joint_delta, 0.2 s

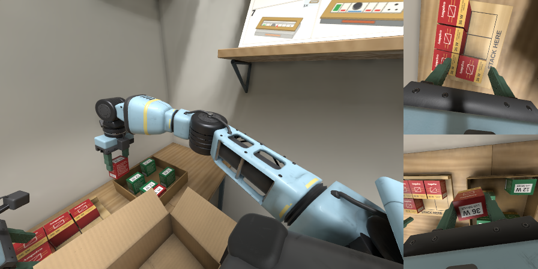R joints 127 18 -89 49 98 -88 11, 689 -168 149, 10 16 -98, 34 -93 -11, 53. L joints 133 28 -108 93 -83 57 -22, 588 71 85, 24 -29 -93, -97 -11 -22, 77. Torso joints 385. Base. Camera 183 -69 469, 59 -68 -44, -75 -66 0

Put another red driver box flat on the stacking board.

R490517533526529499451491 L498518535496540507418507 B500500500
